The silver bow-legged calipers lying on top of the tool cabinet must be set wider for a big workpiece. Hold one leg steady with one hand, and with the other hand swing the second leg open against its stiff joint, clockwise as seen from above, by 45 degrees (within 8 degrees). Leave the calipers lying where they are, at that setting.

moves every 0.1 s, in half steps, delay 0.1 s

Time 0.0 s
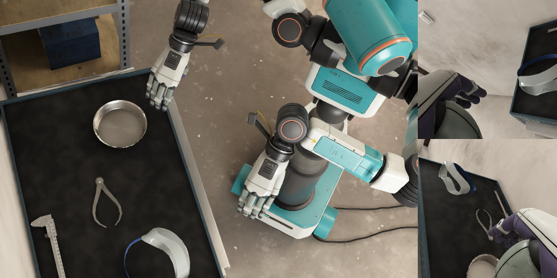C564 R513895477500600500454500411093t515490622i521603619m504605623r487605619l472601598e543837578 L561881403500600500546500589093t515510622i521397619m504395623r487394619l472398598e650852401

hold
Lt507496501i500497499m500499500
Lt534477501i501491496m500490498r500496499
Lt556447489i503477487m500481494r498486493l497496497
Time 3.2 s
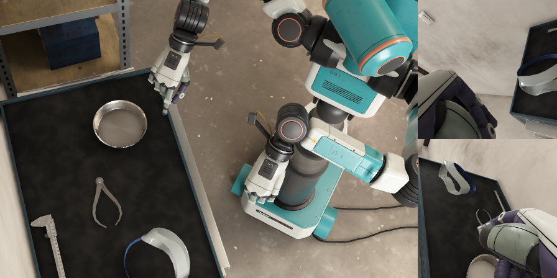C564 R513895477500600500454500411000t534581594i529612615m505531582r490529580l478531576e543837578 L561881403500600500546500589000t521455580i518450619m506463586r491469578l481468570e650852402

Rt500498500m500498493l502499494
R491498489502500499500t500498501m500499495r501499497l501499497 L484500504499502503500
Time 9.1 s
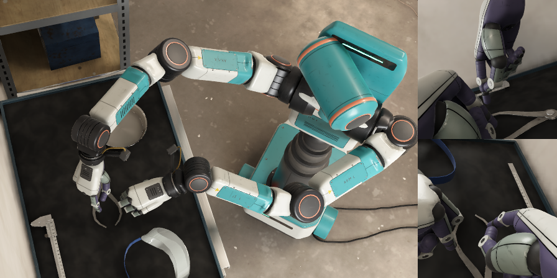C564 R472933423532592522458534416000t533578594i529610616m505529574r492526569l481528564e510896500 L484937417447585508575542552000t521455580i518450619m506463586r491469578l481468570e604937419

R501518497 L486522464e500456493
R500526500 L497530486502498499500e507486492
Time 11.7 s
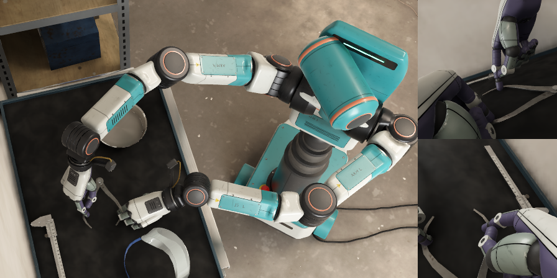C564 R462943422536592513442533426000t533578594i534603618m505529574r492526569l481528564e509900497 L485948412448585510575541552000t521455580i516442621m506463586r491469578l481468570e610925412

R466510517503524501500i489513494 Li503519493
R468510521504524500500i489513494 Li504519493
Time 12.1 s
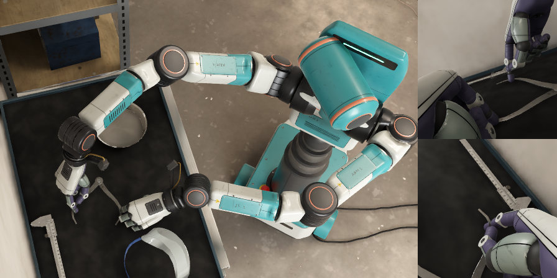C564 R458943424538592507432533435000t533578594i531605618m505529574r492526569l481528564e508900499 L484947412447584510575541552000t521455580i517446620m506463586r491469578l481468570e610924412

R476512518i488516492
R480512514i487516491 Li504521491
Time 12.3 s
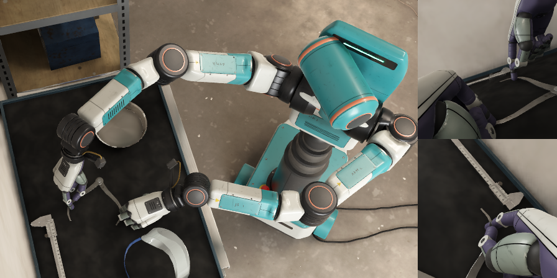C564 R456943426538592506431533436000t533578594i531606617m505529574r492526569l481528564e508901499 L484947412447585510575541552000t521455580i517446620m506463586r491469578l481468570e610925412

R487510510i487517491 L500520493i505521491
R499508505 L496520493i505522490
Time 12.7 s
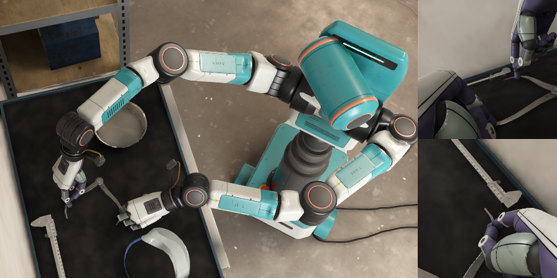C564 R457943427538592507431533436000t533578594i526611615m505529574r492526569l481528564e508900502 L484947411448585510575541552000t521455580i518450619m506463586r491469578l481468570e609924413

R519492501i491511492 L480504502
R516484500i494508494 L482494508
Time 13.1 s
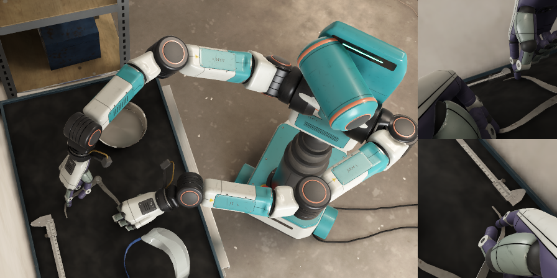C564 R461941427538592507429534438000t533578594i517624607m505529574r492526569l481528564e509898504 L480946411449586510576539552000t521456580i520461614m506464586r491469578l481468570e605924418

Ri508491506 Lt500499500i499497502
Ri508489507 Li499497501
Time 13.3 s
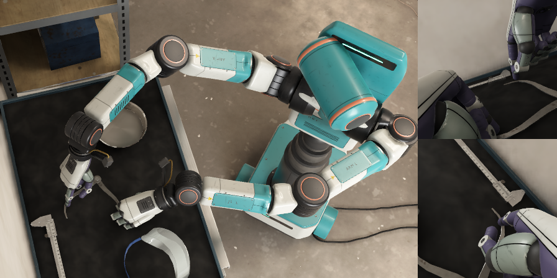C564 R461940427538592507429534439000t533578594i519623608m505529574r492526569l481528564e509897504 L480945411449586510576539552000t521457580i519459616m506464586r491469578l481468570e605923418

Ri506489506 Li499497501
Ri505493503 Li499497501
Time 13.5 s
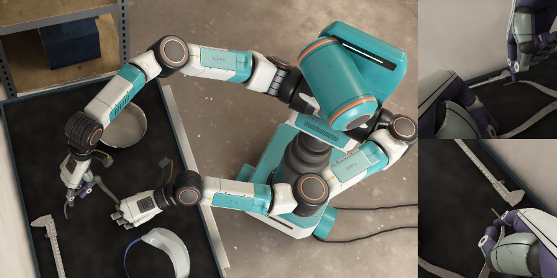C564 R461940427538592507429534439000t533578594i525615613m505529574r492526569l481528564e509897504 L480945411449586510576539552000t521456580i519455618m506464586r491469578l481468570e605923418

Li500497501
R502502499i502499501 L500502500i500497501
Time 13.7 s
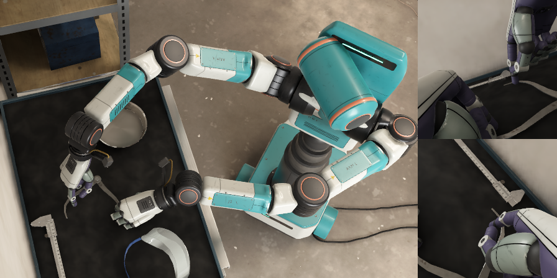C564 R461940427538592507429534439000t533578594i528611615m505529574r492526569l481528564e509897504 L480945411449586510576539552000t521456580i518453618m506464586r491469578l481468570e605923418

Li500498501
hold
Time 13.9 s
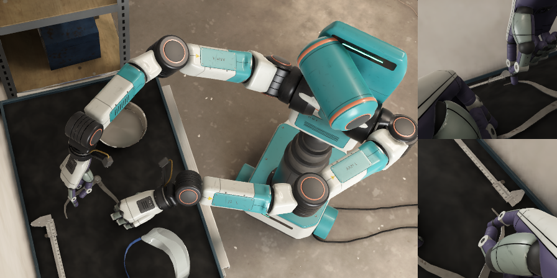C564 R461941426538592507429534439000t533578594i529610616m505529574r492526569l481528564e509898504 L480946411449586510576539552000t522455580i518451619m506463586r491469578l481468570e605924418

hold
R502476503 L504474500
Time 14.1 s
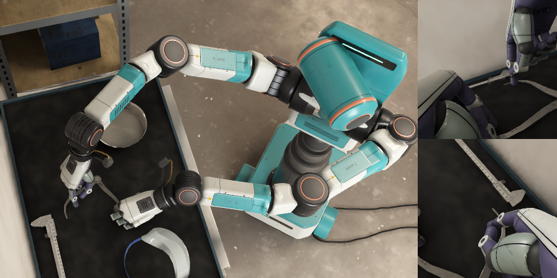C564 R461941426538592507429534439000t533578594i529610616m505529574r492526569l481528564e509898504 L480946411449586510576539552000t522455580i518450619m506463586r491469578l481468570e605924418

R504448507 L509448500
R513422518 L522424501e517448490
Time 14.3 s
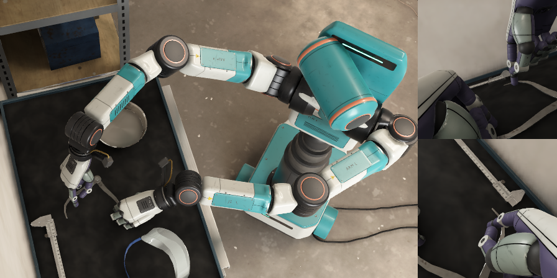C564 R461937427538592507429534439000t533578594i529610616m505529574r492526569l481528564e510896504 L480942411449586510576539552000t522455580i518450619m506463586r491469578l481468570e605921418

R517410530 L533412502e529434481
R521414541 L547412501e540436470
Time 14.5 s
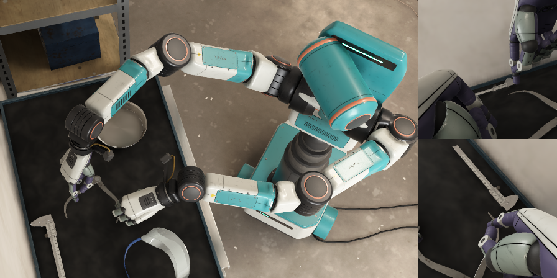C564 R463928429538592507428534439000t533578594i529610616m505529574r492526569l481528564e511892505 L483933411449585510576539552000t522455580i518450619m506463586r491469578l481468570e608913416

R523428544 L549428502
R514460529 L532458500
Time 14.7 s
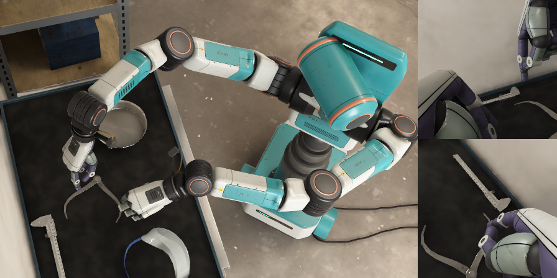C564 R465919434538592507428534439000t533578594i529610616m505529574r492526569l481528564e512889509 L488924411449585509575539552000t522455580i518450619m506463586r491469578l481468570e613908412

R504488511
R500502500 L500502500
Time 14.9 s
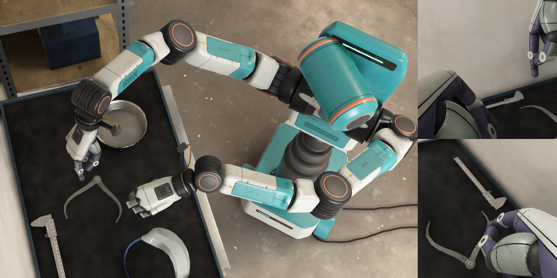C564 R467916436538592507428534439000t533578594i529610616m505529574r492526569l481528564e513889510 L491920411449585509576539552000t522455580i518450619m506463586r491469578l481468570e614907412

hold
hold
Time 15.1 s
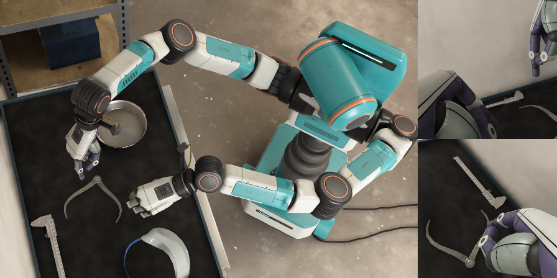C564 R466916436538592507428534439000t533578594i529610616m505529574r492526569l481528564e513889510 L491921411449586510576539552000t522455580i518450619m506463586r491469578l481468570e614907412

hold
hold
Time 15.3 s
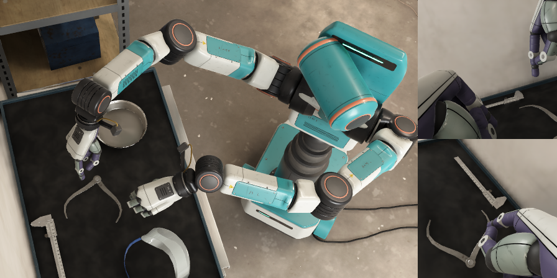C564 R467916436538592507429534439000t533578594i529610616m505529574r492526569l481528564e513889510 L491921411449586510576539552000t522455580i518450619m506463586r491469578l481468570e615907412

hold
hold
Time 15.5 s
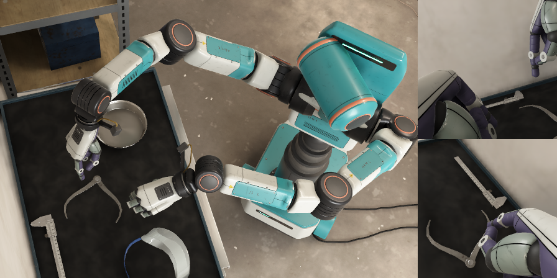C564 R466916436538592507429534439000t533578594i529610616m505529574r492526569l481528564e513889510 L491921411449586510576539552000t522455580i518450619m506463586r491469578l481468570e614907412

hold
hold
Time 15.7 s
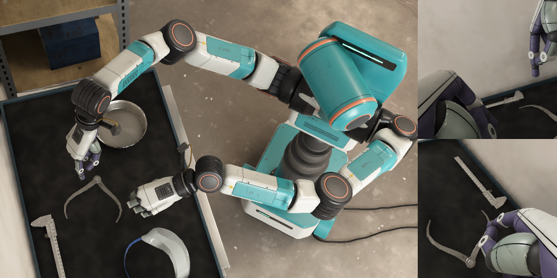C564 R466916436538592507429534439000t533578594i529610616m505529574r492526569l481528564e513889510 L491921411449586510576539552000t522455580i518450619m506463586r491469578l481468570e614907412

hold
hold
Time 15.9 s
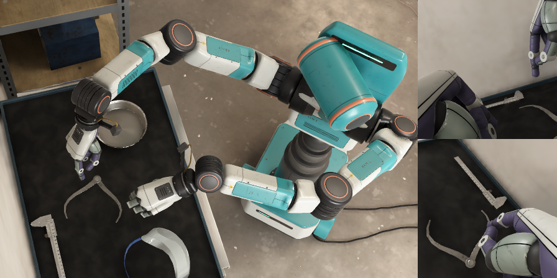C564 R466916436538592507429534439000t533578594i529610616m505529574r492526569l481528564e513889510 L491921411449586510576539552000t522455580i518450619m506463586r491469578l481468570e614907412

hold
hold
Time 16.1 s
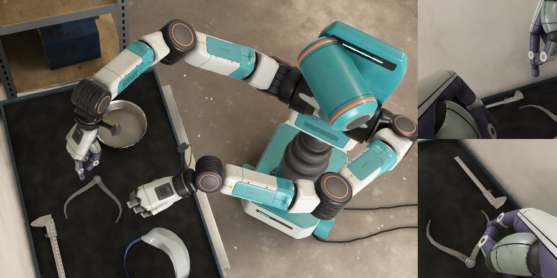C564 R466916436538592507429534439000t533578594i529610616m505529574r492526569l481528564e513889510 L491921411449586510576539552000t522455580i518450619m506463586r491469578l481468570e614907412

done
